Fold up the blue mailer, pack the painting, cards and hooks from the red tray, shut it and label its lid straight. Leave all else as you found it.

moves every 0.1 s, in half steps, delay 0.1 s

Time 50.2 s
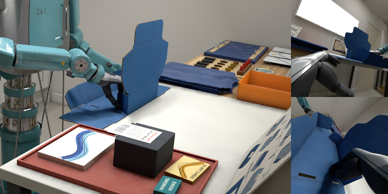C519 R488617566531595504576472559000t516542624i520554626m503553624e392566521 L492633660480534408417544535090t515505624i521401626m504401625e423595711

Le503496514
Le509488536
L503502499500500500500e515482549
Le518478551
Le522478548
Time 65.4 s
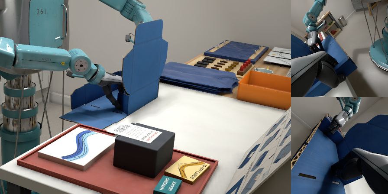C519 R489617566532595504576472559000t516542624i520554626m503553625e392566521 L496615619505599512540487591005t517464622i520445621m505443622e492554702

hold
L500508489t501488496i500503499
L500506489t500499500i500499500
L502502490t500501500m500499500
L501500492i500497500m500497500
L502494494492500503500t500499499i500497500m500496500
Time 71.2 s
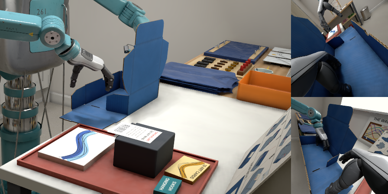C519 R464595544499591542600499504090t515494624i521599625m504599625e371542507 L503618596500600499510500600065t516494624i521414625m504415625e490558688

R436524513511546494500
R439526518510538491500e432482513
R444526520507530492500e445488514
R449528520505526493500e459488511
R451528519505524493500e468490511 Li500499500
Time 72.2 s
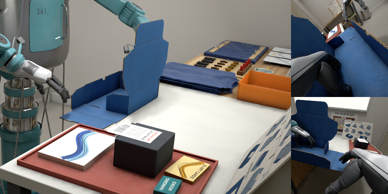C519 R435608551539581543581491443090t515494624i521599625m504599625e344534511 L503618596500600499510501600065t517494624i521414625m504415625e490558688

R510522571492512499500
R523520587489508500500
R531516573488506502500
R536508538490504503500
R537502504493500508500
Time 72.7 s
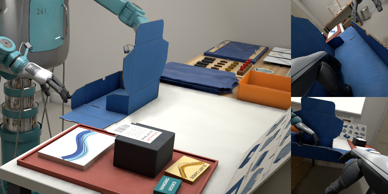C519 R435613568546582533574484435090t515494624i521599625m504599625e342562524 L503618596500600499510501600065t517494624i521414625m504415625e490558688

R538498487492496514500
R541494480492494519500
R542492481494492519500
R543494485494490519500
R545494490495490517500
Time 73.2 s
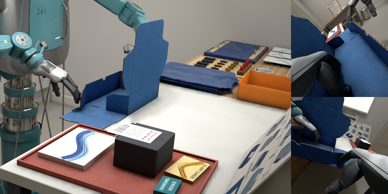C519 R445613568537589527577487437089t515494624i521598626m504599625e352568524 L503618596500600499510501600065t517494624i521414625m504415625e490558688

R546492497494484519500i501503499
R546492504489476521500
R542492513487476521500
R536494523485480520500i501502500
R531496534482488517500i501502500
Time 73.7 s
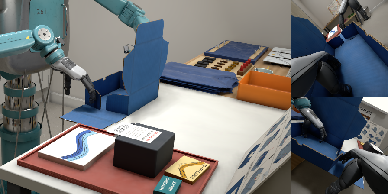C519 R456611567514596523588499452090t515494624i521599625m504599625e370571523 L503618596500600499510501600065t517494624i521414625m505415625e490558688

R529498544479494513500e586532537
R523500550480498511500e581530544
R517502548484500508500
R507502546487500505500
R496502546490500504500i500499500
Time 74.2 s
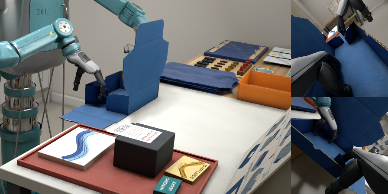C519 R461611578502600507590501457091t515494624i521601625m504599625e389579532 L503618596500600499510501600065t517494624i521414625m505415625e490558688

R489502543492500503500
R485502537i500498500
R488502525499500502500
R496502509499500502500
R509502482502500501500
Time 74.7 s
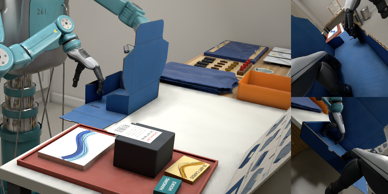C519 R458611588500600501590501457090t515494624i521599625m504599625e395583541 L503618596500600499510501600065t517494624i521414625m505415625e490558688

R521500453505500498500i500499501
R518498434510500496500
R504498432518498492500e441466437
R489502437522500487500e422462436
R480504442524504484500i500500499e409458443
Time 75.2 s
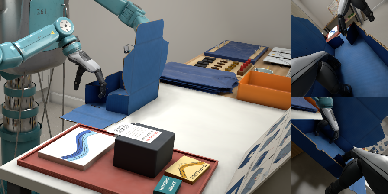C519 R461611577502600508590502457090t515494624i521599626m504599625e388578531 L503618596500600499510501600065t517494624i521414625m505415625e490558688

R475506455524512479500e402468465
R468510472524524473500i500501500e401482488
R464506472526522478500e410468483
R461496463532506491500
R467488454534492501500
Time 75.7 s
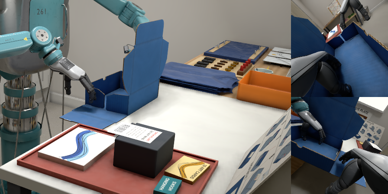C519 R454611567523593529584496446091t515494624i521600626m504599625e364570522 L503618596500600499510501600065t517494624i521414625m504414625e490558688

R474486457533484505500
R480486459531482504500
R481486462531482504500
R481486462531482504500
R485488464527482502500
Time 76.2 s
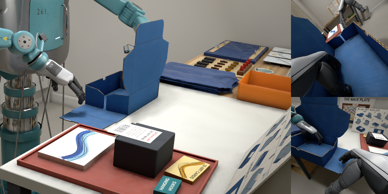C519 R446608558514582556590513458090t515494624i521599626m504599625e353546511 L503618596500600499510501600065t517494624i521414625m505415625e490558688

R486490464523484503500
R486494466521486502500
R485494468521484502500
R482496469520484499500e492504503
R470506468517486485500e479506509
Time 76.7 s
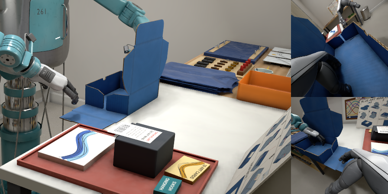C519 R441604549503568573594522475090t515494624i521599626m504599625e352537509 L503618596500600499510501600065t517494624i521414625m505415625e490558688

R455520467509490471500e467502512
R457530472502498462500e466506514
R469534485499504461500e466526521
R477538493497508460500e454556538
R475538492497510460500e448578554
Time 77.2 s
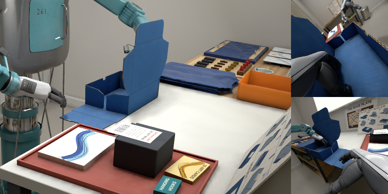C519 R433609542515561578598500481090t515494624i521599626m504599625e345540512 L503618596500600499510501600065t517494624i521414625m505415625e490558688

R474540489498512462500e449588568
R478550491499512459500e462610588
R483566495502512453500e488634609
R492574503510512461500e521630608
R504574512517510474500e549608587
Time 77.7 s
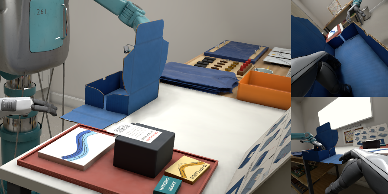C519 R427620539545550574588463472090t515494624i521599626m504599625e334566532 L503618596500600499510501600065t517494624i521414625m505415625e490558688

R513560516516506487500e553574560
R519540516510502496500e542548539
R537522515504500500500e538534528
R557512514502500501500e541532525
R550506510e534522518
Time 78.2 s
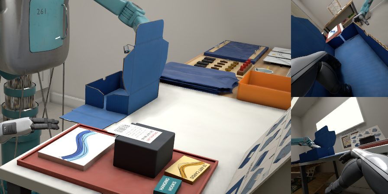C519 R431633543554535577581455463090t515494624i521599626m504599625e345585548 L503618596500600499510501600065t517494624i521414625m505415625e490558688

R524504503e516510509
hold
R503500499
hold
R503496499
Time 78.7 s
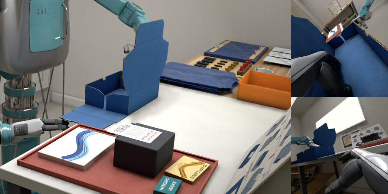C519 R438634545554535577581456463090t515494624i521599626m504599625e350588551 L503618596500600499510501600065t517494624i521414625m505415625e490558688

R501484498
R501470498
R502462501e474492505
R502456501e475494509
R503452499499498502500
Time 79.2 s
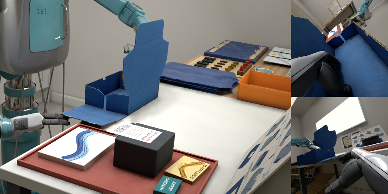C519 R438628545554535577582456463090t515494624i521599626m504599625e346586551 L503618596500600499510501600065t517494624i521414625m505415625e490558688

R506446500496494505500i500500499
R511436505489488511500
R517432511484488513500
R526438521491496507500i500502500
R541450532502512494500i501503500
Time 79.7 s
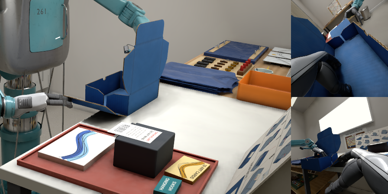C519 R439615545547542577586458470089t515494624i521597625m504599625e338579545 L503618596500600499510501600065t517494624i521414625m505415625e490558688

R562462545515534480500e504540571
R573472554518548471500e516564621
R563480558511546474500i501502500
R548486556499536480500
R534492555489528485500
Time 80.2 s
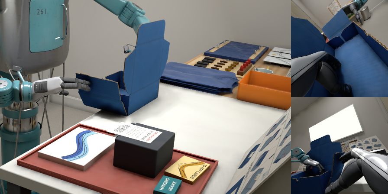C519 R454603557572529563568451446091t515494624i521600625m504599625e339588564 L503618596500600499510501600065t517494624i521414625m505415625e490558688

R526494552483522489500e517512591
R519494542481518492500i500499500e513504570
R516494530483514495500
R512494518483510495500i500498500
R511492509483506495500
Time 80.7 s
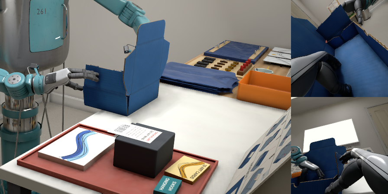C519 R460600568586528544551437441091t515494624i521601625m504599625e343591587 L503618596500600499510501600065t517494624i521414625m505415625e490558688

R509492504484504496500
R510494502486498497500i501499500
R512496503490492498500
R512500503491484501500
R512500503490474503500
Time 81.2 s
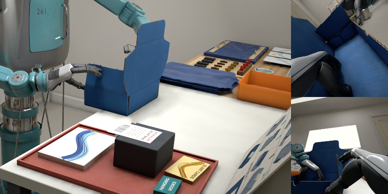C519 R463598570587530539547428449090t515494624i521598625m504599625e346592589 L503618596500600499510501600065t517494624i521414625m505415625e490558688

R514500503490466504500
R514498503491462507500i500501500
R512498503493468508500
R508500501496480505500
hold
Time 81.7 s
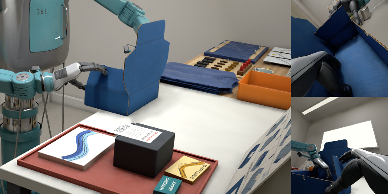C519 R465598572572537558561427471090t515494624i521599625m504599625e348592567 L503618596500600499510501600065t517494624i521414625m505415625e490558688

hold
hold
R513502505499484513500
R521504511496468526500
R525506508491464533500
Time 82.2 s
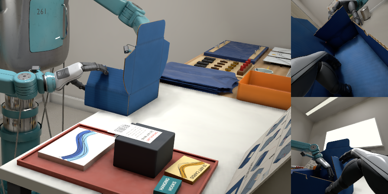C519 R465598573567539563566429476090t515494624i521599625m504599625e350592561 L503618596500600499510501600065t516494624i521414625m504414625e490558688

R521508506488470534500
R519512506483480536500
R517514507478488539500e545436400
R515516506475496540500m500499500e549438416
R514516508475500541500t499501500e550458447
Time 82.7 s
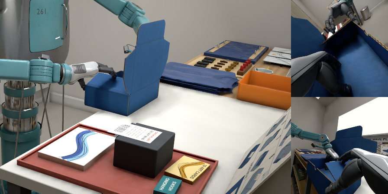C519 R469601575535564568587452501091t516494624i521599625m504600625e361578531 L503618596500600499510501600065t516494624i521414625m504415625e490558688

R515514506474502537500e548484478
R514510503474502533500
R498506504476490523500t500503500
R481502503480476511500t500504501
R471504503481460503500
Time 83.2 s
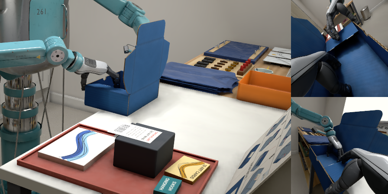C519 R470604576512586550597479511091t515493624i521599625m504600625e373572523 L503618596500600499510501600065t516494624i521414625m504415625e490558688

R470504501482450497500t500500501
R483504493480448492500t500499500
R502502486476450490500
R516502483473452487500m499497500
R522502483471454486500
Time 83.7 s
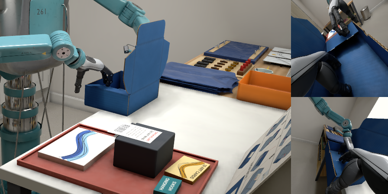C519 R464605574499594534583481552090t515495625i521599625m504600625e378567519 L503618596500600499510501600065t516494624i521414625m505415625e490558688

R519502486479468489500m499498501
hold
R503502497498498499500
hold
hold
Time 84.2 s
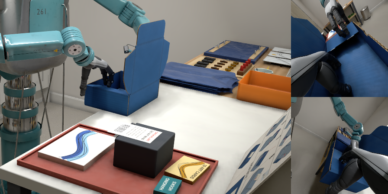C519 R467605571501598521567484573089t515494625i521599625m504598626e385566519 L503618596500600499510501600065t516494624i521414625m504415625e490558688

R514502502495490487500t500504500i500495500m500496500
R524504503491482475500t500509500i500489500m500491500
R523504503495482476500t500511500i500488500m500489500
R515504500501486487500t500510500i500488500m500489500
R512502503504488495500t500509500i500495500m500495500
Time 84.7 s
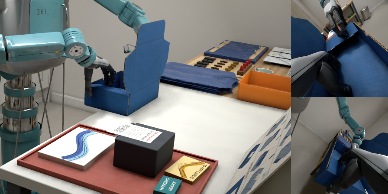C519 R470605572512598518557479579072t515503625i521589625m504591626e386567520 L503618596500600499510501600065t516494624i521414625m504415625e490558688

R509502504503490497500t500503500i500496500m500495500
R507502503503494499500t500502500m500496500
Rt500502500i500497500m500498500
Rt500514499i500491499m500496499
Rt501524497i499486498m500493498
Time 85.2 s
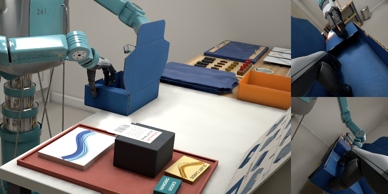C519 R472605573513597521551475583059t516509625i521582625m504584626e388568521 L503618596500600499510501600065t516494624i521414625m504415625e490558688

Rt501522497i499487499m500493499
R506508502494500504500t501526495i499488498m500494499
R509524504482498512500t501526494i500490498m500496499
R514534503476496516500t502533491i500485496m500490499
R514538503479494513500i500483495m500489498
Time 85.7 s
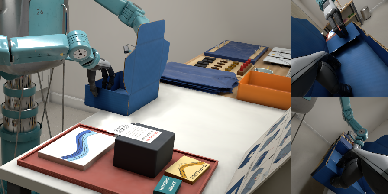C519 R472607571510598515551482584037t517520624i520568624m504575624e390567521 L503618596501600499510501600065t516495624i521414625m504415625e490558688

R512534503485494509500i500484496m500490499
R508528501489494506500t501524492i500489497
R506524500491494505500t501525492i499489497m500495500
R505526498494496504500
R504528495494496504500
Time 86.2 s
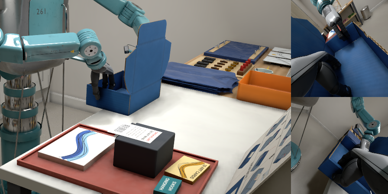C519 R472611570501600501548498588016t518530622i521559622m504562622e397566523 L504618596501600499509501600066t513496624i521414625m504415625e490558688

R503528493
R502528490
R501528487
R501528487
R499528487
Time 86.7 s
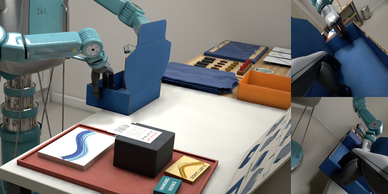C519 R472611570500600500546500589016t518531623i520560623m504562623e398565523 L504618596501600499509501600067t513496624i521414625m504415625e490558688

R499528487
hold
hold
R499524487505502498500
R500520485514502493500
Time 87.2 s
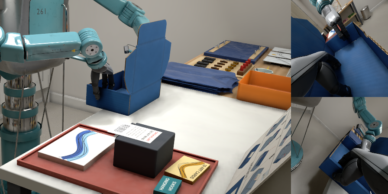C519 R472611570501600500546500589015t518532622i520562623m504564623e397565523 L504618596501600499509501600067t513496624i521414625m504415625e490558688

R499516487519502490500
R500512489519502490500
R500508489519502490500
R501504492520500489500i500483494m501494497
R502502494520500489500t501523491i500478492m501489496
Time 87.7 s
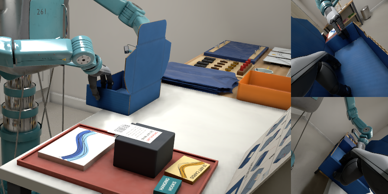C519 R471611569509598517545481587014t518535622i520564624m504565624e391568522 L504618596501600499510501600067t513496624i521414625m504415625e490558688

R502500494516500492500
R503500497510500496500
R503500499
hold
hold
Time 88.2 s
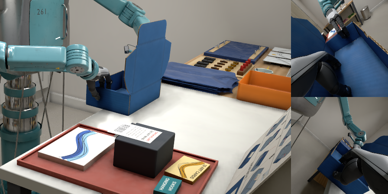C519 R472611568514595527544469584013t518535622i523563625m505564625e388570523 L504618596501600499510501600067t514496624i521414625m504415625e490558688

hold
R503500499
R503498499
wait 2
R506504502491502505500t501518493i497484494m500493497
R507508505480502511500t500506498i499495498m500498499
R508514507475500514500t500499500i501501500m500501500
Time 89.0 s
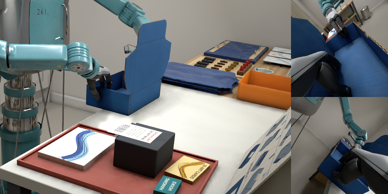C519 R472611569512597523545474585013t519534622i522562625m505563624e388569523 L504618596501600499510501600066t514496624i521414625m504415625e490558688

R510518506472500515500i501502500m500502500
R509522506472502517500t499500499i501503500m500503500
R509520506474502515500t500500499i500502500m500503500
R505514504t500499499i500503500m500503500
R502508501494500504500m500503500
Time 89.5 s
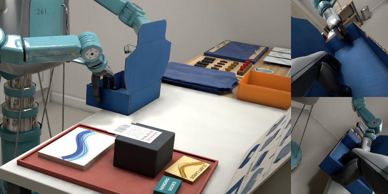C519 R473614569500600500547500588023t518529622i524566625m505567624e397566523 L504618596501600499510501600067t514496624i521414625m504415625e490558688

Rt500502500
hold
Rt497498502i498499500m500500501
Rt498506500i497493499m500497500
Rt500518495i498486496m500493498
Rt502527490i499481494m500490497
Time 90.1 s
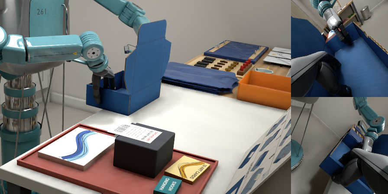C519 R473614570499600499547501588025t517528624i522568625m504569625e398566524 L504618596501600499510501600067t514496624i521414625m504415625e490558688

Ri499483494m500493497
Rt502527489i499481493m500491497
hold
hold
Rm500493498
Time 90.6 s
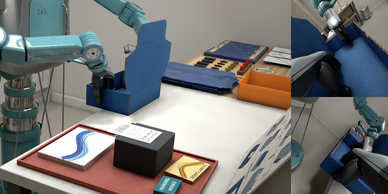C519 R473614569499600499548502588016t516532623i522563624m504564624e398566524 L504618596501600499510501600067t514496624i521414625m504416625e490558688

hold
hold
R504498502509500495500i499487496m500497499
R504498502520500489500t502524490
R502496501525500486500t502526489i499486495m500495499
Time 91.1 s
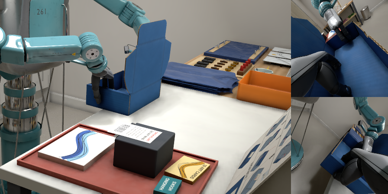C519 R472615569500600500548500588009t517535622i522558623m504560623e397566523 L504618596501600499510501600067t514496624i521414625m504416625e490558688

R502496501526500485500i498485494
R504496502528500483500t502526489i498485494m500494499
R504496502531500482500t502525489m500495498
R506496502522500487500
R507496503
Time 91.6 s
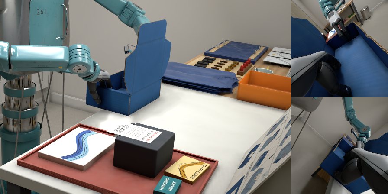C519 R472614568512596523546474585004t516537622i520556623m504557623e388570523 L504618596501600499510501600067t514497624i521415625m504416625e490558688

Ri500486494
hold
Rm501494497
R508496507497500501500
R509498510488500508500e520484493
R510500513478500513500
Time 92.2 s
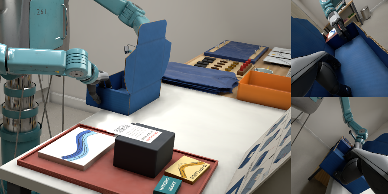C519 R472614568514596525546471584004t516537622i521556624m505557623e388571524 L504618596501600499510501600067t514497624i521415625m504416625e490558688

R510502513472500515500
R510504513472500515500
R510506513472500517500
R510508513472500517500
R510510513472500517500i499489495
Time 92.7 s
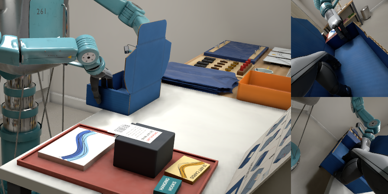C519 R472615569501600502548498588004t516537622i521555623m505556622e396566523 L504618596501600499510501600066t513497624i521415625m504416625e490558688

R509512510477500514500
R508510507488500508500
hold
Rt503528487i499491496m500498499
hold
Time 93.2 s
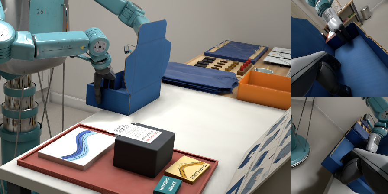C519 R472615569492599486547516587004t516535623i520554623m505555621e403564525 L504618596501600499510501600067t513497624i521415625m504416625e490558688

Rt502524490i500492497
R507508505t501510497i500497499m500499500
R507506505t500499500i501500500m500501500
R505504504i500501500 L496522505
R506500502t500500499i500503500m500502500 L496518505
R504494502505500498500t500500499i500503500m500503500 L496506505
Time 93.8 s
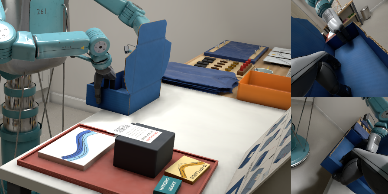C519 R473615569492599486547516587009t517531624i521554623m505556621e404564525 L504618596501600499510501600066t513496624i521414625m504416625e490558688

R502490501512500492500t500498500i500505501m500505501 L496490505
R501484498517500490500t499495500i500509502m500509502 L496474505
R498482499519500490500t498494501i500510502m500509503 L498460504m500499500
R501476498514500493500t499496501i500508502m500507503 L497456507
R502470494i500505501m499504502 L497456512
